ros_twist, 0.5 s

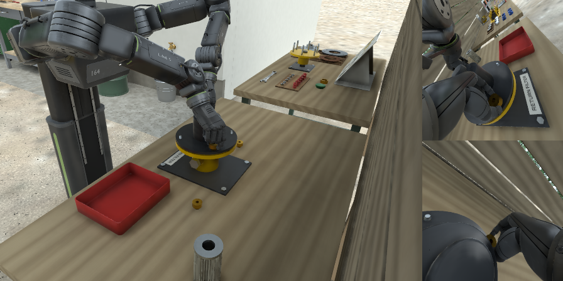R 565 -53 136, 0 0 -100, 97 -25 0, 10, tips 12 23 104, 14 56 104, 6 36 60, -8 34 53, -17 32 48. L 450 62 135, -1 1 -100, -46 89 1, 11, tips 12 -24 104, 13 -58 105, 5 -37 61, -8 -34 54, -18 -33 49. Base. Camera 906 -682 572, -42 75 -51, 86 51 4

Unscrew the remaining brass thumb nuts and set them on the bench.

right_twist: {linear: {x: -0.002, y: -0.001, z: -0.002}, angular: {x: 0.01, y: 0.03, z: 1.72}}
right_gripper: {position: 0.000}
right_thumb: {thumb_x: 0.001, thumb_y: 0.005, thumb_z: 0.000}
right_index: {index_x: 0.001, index_y: -0.005, index_z: 0.000}
right_middle: {middle_x: 0.000, middle_y: 0.000, middle_z: -0.009}
right_ring: {ring_x: 0.000, ring_y: 0.000, ring_z: -0.003}
right_little: {little_x: -0.001, little_y: 0.000, little_z: -0.006}
left_twist: {linear: {x: 0.001, y: -0.002, z: 0.002}, angular: {x: 0.00, y: -0.01, z: 1.72}}
left_gripper: {position: 0.000}
left_thumb: {thumb_x: 0.001, thumb_y: -0.015, thumb_z: -0.008}
left_index: {index_x: 0.002, index_y: 0.014, index_z: -0.009}
left_middle: {middle_x: 0.000, middle_y: 0.000, middle_z: -0.008}
left_ring: {ring_x: 0.000, ring_y: 0.000, ring_z: -0.002}
left_little: {little_x: 0.000, little_y: 0.000, little_z: -0.005}
cmd_vel: {linear: {x: 0.000, y: 0.000}, angular: {z: 0.000}}
